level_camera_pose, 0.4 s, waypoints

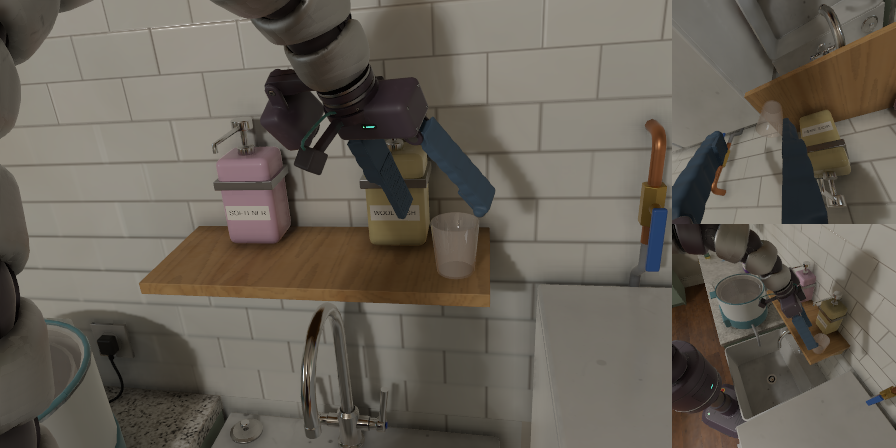R 63 286 696, 32 87 36, -84 9 53, 96. Camera 406, -4 40 91, 99 10 0
R516572424532587536416509553096

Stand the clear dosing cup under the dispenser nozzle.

R518576428533586539415509552096
